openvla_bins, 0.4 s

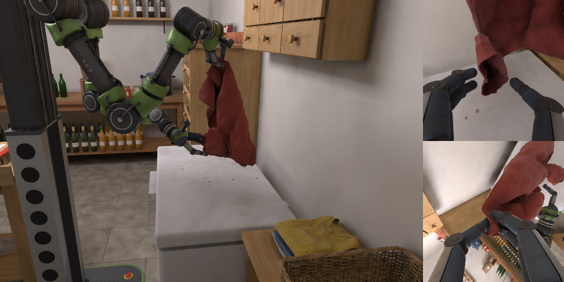R 30 -283 1081, 24 48 84, -53 79 -30, 0, tips 0 -8 145, 12 4 147, -12 5 147. L -26 31 1261, 90 41 12, -12 52 -84, 53, tips 0 36 145, 12 -35 146, -12 -35 147. Base. Camera 1484, 1 -95 -32

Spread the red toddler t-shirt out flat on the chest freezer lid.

128 128 128 128 128 128 0 128 128 128 128 128 128 128 128 128 132 129 129 128 128 128 108 128 128 128 128 128 128 128 128 128 128 128 128
